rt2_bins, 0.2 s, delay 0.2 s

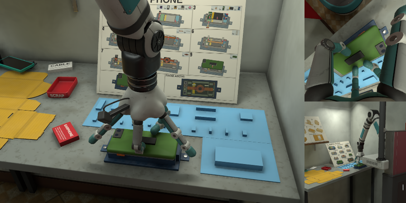R 510 -44 40, -1 2 -100, 97 24 -1, 43, tips 0 -30 132, 112 -37 130, 17 24 133, -17 24 132, -112 -36 130. Base. Camera 81 -281 485, 74 37 -57, 42 -91 -4

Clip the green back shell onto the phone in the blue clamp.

0 128 128 146 128 128 128 185 128 128 128 128 128 127 128 128 128 128 128 128 128 128 128 128 128 128
